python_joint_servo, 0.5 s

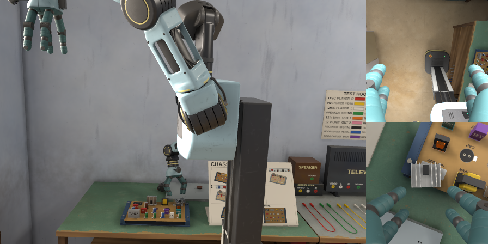R joints -42 43 28 70 73 -78 -65, 108 -541 72, -13 35 -93, 94 34 0, 57, tips 18 -37 131, 19 37 132, -19 36 131, -19 -36 131. L joints 155 14 -140 56 -28 110 -65, 460 181 750, 0 0 -100, 0 -100 0, 112, tips 19 66 131, 19 -66 131, -19 -66 131, -19 66 131. Torso joints 877. Base. Camera 156 962 702, -5 -98 -17, -100 4 3
right.servo_j([-0.734, 0.749, 0.490, 1.220, 1.281, -1.364, -1.127])
right.gripper.move(0.057)
right.move_thumb(0.018, -0.037, 0.131)
right.move_index(0.019, 0.037, 0.132)
right.move_middle(-0.019, 0.036, 0.131)
right.move_ring(-0.019, -0.036, 0.131)
left.servo_j([2.713, 0.245, -2.437, 0.983, -0.484, 1.924, -1.143])
left.gripper.move(0.112)
left.move_thumb(0.019, 0.066, 0.131)
left.move_index(0.019, -0.066, 0.131)
left.move_middle(-0.019, -0.066, 0.131)
left.move_ring(-0.019, 0.066, 0.131)
torso.move(0.877)
base.move(0.000, 0.000, 0.000)

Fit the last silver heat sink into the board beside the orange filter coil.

right.servo_j([-0.382, 0.779, 0.264, 0.769, 1.284, -1.467, -1.315])
right.move_index(0.019, 0.036, 0.132)
left.servo_j([2.715, 0.247, -2.437, 0.986, -0.484, 1.923, -1.142])
